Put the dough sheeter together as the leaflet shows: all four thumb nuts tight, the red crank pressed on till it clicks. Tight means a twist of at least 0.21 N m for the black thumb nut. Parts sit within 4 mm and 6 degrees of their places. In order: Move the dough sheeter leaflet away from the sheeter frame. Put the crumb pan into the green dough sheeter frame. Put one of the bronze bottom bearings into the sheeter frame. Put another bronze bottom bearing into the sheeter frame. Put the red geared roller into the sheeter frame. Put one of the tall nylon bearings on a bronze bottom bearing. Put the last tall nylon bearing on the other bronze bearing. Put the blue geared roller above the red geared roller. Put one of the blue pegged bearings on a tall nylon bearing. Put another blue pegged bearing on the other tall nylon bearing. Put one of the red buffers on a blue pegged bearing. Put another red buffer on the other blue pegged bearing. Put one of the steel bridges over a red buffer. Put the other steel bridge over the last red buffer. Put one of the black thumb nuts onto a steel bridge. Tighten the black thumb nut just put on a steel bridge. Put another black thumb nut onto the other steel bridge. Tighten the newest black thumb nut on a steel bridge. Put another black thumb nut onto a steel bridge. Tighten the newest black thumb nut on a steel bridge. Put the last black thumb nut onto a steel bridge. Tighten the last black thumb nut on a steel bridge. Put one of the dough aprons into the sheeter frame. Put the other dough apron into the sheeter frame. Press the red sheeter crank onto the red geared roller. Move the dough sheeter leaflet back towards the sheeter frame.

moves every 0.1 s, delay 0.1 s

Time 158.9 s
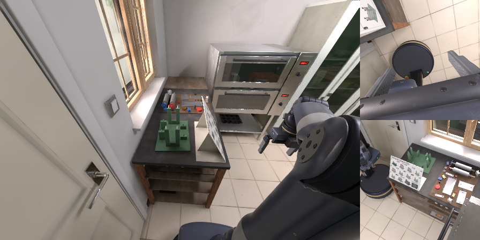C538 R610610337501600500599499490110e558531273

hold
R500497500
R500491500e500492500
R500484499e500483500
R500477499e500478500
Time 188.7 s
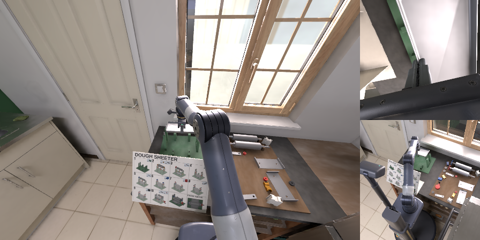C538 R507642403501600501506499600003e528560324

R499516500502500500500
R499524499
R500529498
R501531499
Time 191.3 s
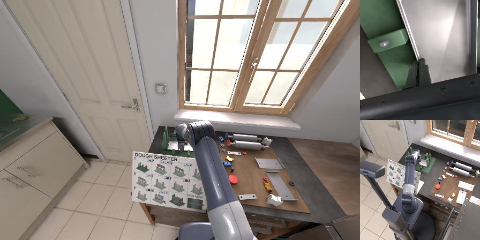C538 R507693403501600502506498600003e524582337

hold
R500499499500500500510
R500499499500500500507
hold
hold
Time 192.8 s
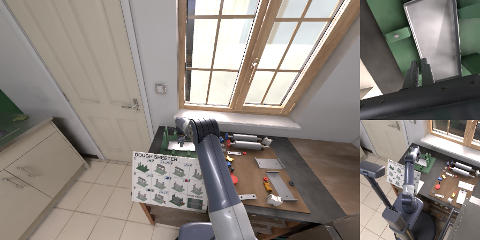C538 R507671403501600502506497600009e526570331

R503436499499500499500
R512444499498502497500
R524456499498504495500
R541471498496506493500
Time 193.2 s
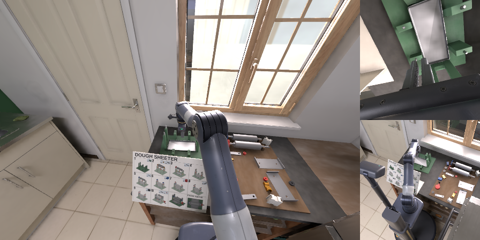C538 R512647403505600501509499600009e529561325

R555484497495508490500
R565495495494510487500
R569500493494512486500
R570503490494512485500
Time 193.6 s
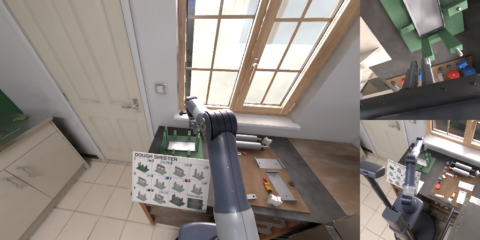C538 R538643402521597491524504597009e536562327

R571503487494512484500
R569503485494513484500
R568504483494513484500
R568506481494513484500
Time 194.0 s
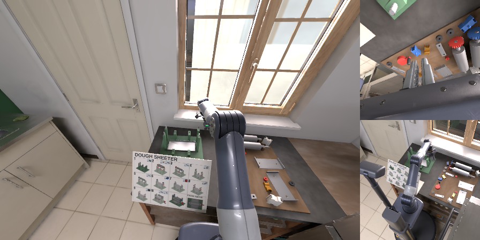C538 R568644396540589476544505590009e545565330

R563508480494512484500
R553517482495511486500
R540530485497508489500
R524545490498505493500
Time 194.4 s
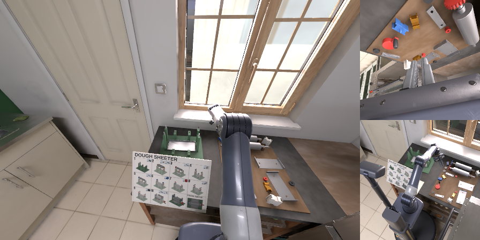C538 R591652389551577463558501581009e553571334

R511554494
R504555498
R501549498500500499500
R500536499
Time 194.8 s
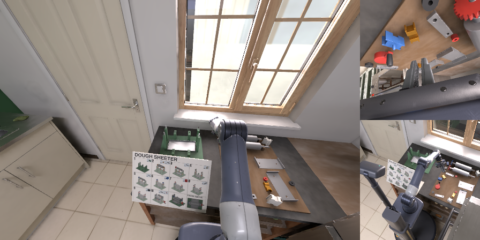C538 R594675387553575461560500580009e555584341

R500521499
R500509499
hold
hold
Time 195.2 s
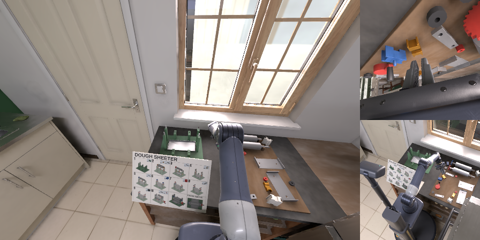C538 R594681387553575461560500580009e555588342

hold
hold
R500500499
hold
hold
R500499499500500500526
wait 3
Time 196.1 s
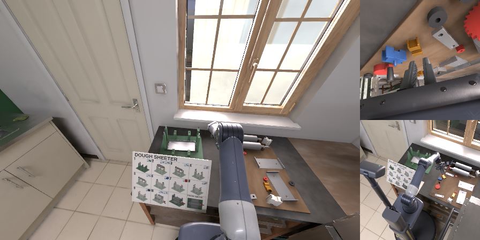C538 R594681387553575461560500580024e555588342

hold
hold
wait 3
R499501500
R497505500500501501500
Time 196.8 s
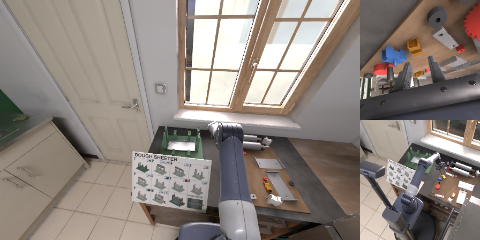C538 R594681387553575461560500580035e555588342

R495510500
R495516500500501500500
R496519500
R497518500
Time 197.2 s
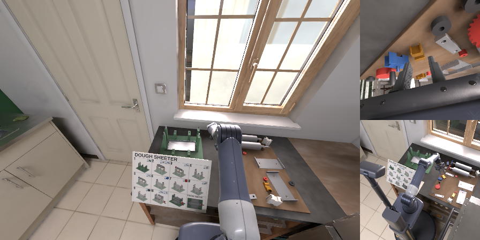C538 R592687388552575460561500579035e554593344

R499514500
R500510499
R500505499
hold
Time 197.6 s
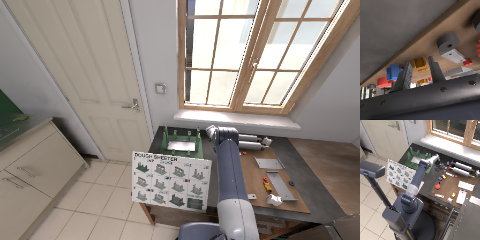C538 R591693388552575460561500579035e554597345

hold
R501499499501501500478
hold
R500499499500500500500
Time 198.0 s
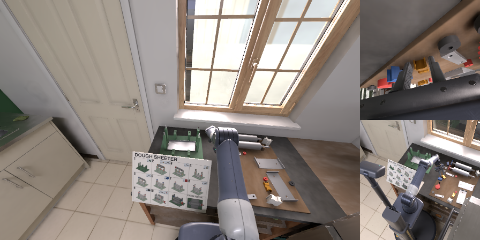C538 R592693388552576460562500579027e554597345

hold
hold
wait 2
R500497499
R501492499
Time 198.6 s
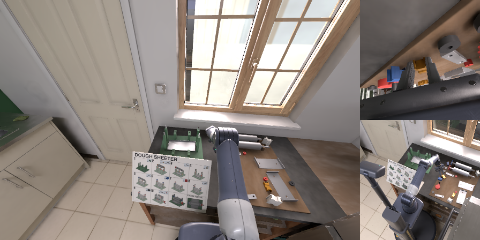C538 R591693388552576460561500579025e554596345

R501480499
R500467499
R498455501500499500500
R497446502500498501500
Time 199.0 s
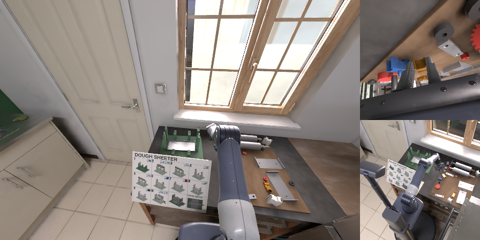C538 R591683388552576460561500579025e554587342

R490446507500493502500
R481451515501486503500
R469459523501479504500
R459467529501472506500
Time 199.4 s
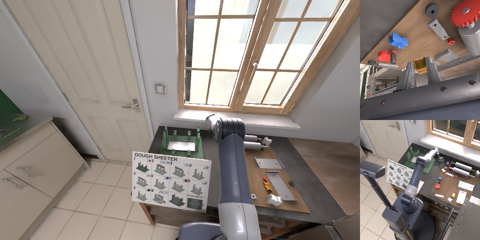C538 R585661393554578469548501588025e548574336

R451472532502468506500
R447474530502467505500
R444476527501467505500
R443477524501467504500
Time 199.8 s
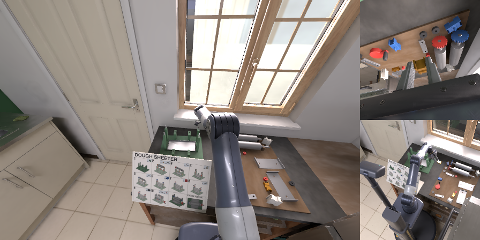C538 R563649407556583497502502600025e537566330

R441478521502467503500
R439479518503467502500
R437481513503467501500
R437483510503468500500
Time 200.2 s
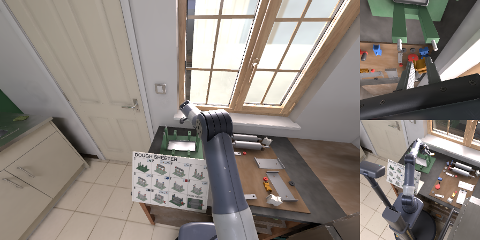C538 R536640416547584526453499588025e528559323

R436484506503468499500
R435486502503467498500
R435488497504468498500
R435490493505468498500
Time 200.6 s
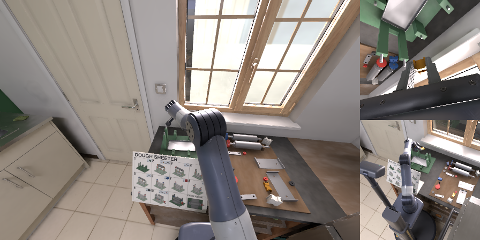C538 R508634418530582549417498555025e520555316

R438496490506470497500
R445504489506474497500
R458515490504480498500
R474526492502486499500
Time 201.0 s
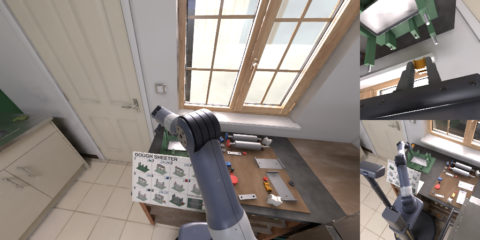C538 R481634414510576564401499516025e514553311

R488531495501493500500
R496529498501498500500
R500522499
R502514499
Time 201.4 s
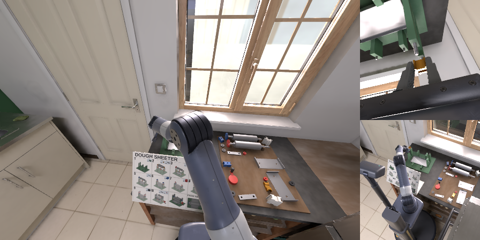C538 R476646413504575566400500506025e511557314

R502506499
hold
hold
hold
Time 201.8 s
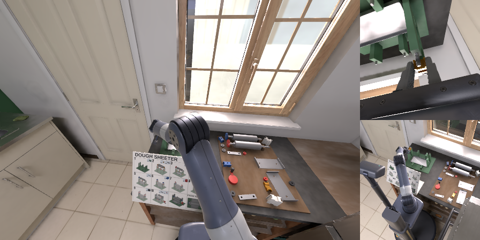C538 R476649413504575566400500506025e511558314

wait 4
R502499498
R501500497501499500500
R500501497
R500502498
R501503499
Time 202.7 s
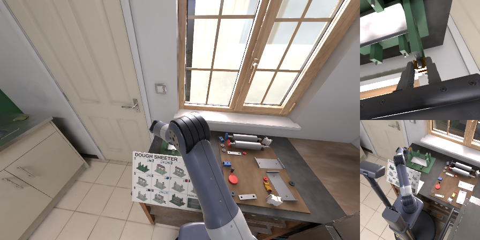C538 R476650412504575566400500506025e510558314

R501504499
R501503499
R501501499
hold
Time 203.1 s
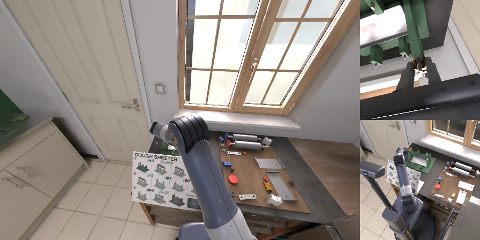C538 R476652412504575566400500506025e510559315

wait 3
R501499499
R501503499
R501509499
R501516499
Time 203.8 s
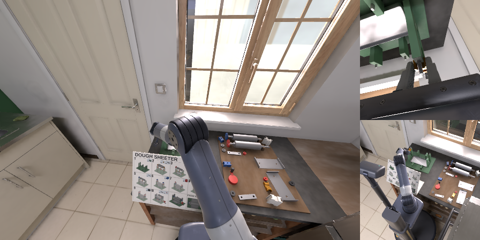C538 R476654412504575566400500506025e510560316

R501522499
R501526499
R501527499
R501527499
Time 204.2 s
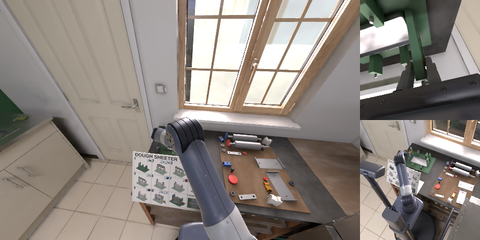C538 R476665412504575566400500506025e507566320

R501527500
R501526500
R501524500
R501519500
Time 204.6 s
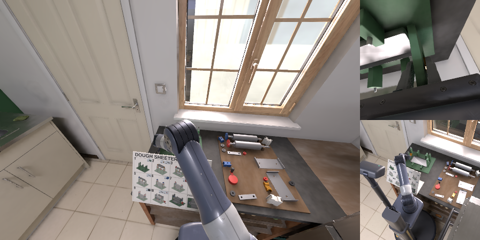C538 R476678413504575566400500505025e505573324

R501513500
R501506500
R501502500
hold
